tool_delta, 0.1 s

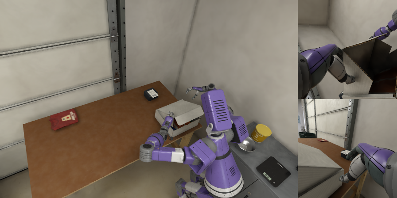R 513 1204 1304, -54 79 -27, -79 -38 48, 64, tips 15 8 125, 21 86 126, 4 86 125, -12 87 122. L 282 1186 981, 24 49 84, -28 86 -43, 62, tips 15 -8 124, 20 -86 125, 4 -85 125, -13 -85 121. Base. Camera 1390, 5 70 71, 100 -8 0

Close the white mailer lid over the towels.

R481507520508501502506t500498500i500502500m500503500r500503500 L504510503502498504499t501500500i501502499m500500500r500500500 B500500500
